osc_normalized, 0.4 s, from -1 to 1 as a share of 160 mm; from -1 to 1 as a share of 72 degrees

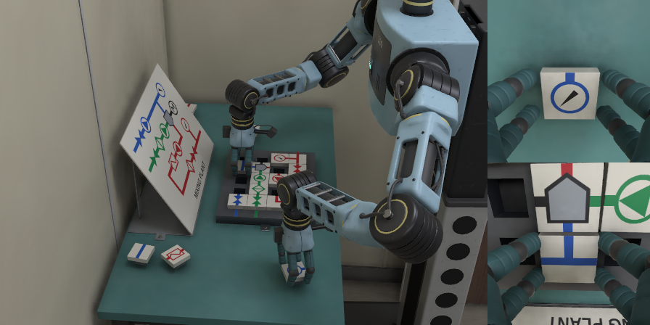R 422 -165 822, 0 -4 -100, 7 100 -4, 43, tips 18 -29 130, 19 30 131, -19 30 131, -19 -29 131. L 298 236 815, 0 0 -100, -24 97 0, 54, tips 19 35 130, 19 -35 131, -19 -35 131, -19 34 130. Base. Camera 384 1282 1808, 2 -83 -56, -100 -2 -1

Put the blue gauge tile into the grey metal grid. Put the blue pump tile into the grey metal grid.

[-0.001, -0.001, 0.004, 0.000, 0.000, 0.000, 0.50, 0.000, -0.045, 0.017, 0.000, 0.074, 0.028, 0.000, 0.074, 0.028, 0.000, -0.076, 0.029, 0.001, 0.005, -0.004, 0.000, 0.000, 0.000, 0.15, 0.000, -0.032, 0.000, 0.000, 0.029, 0.000, 0.000, 0.033, 0.000, 0.000, -0.033, 0.000, 0.000, 0.000, 0.000]
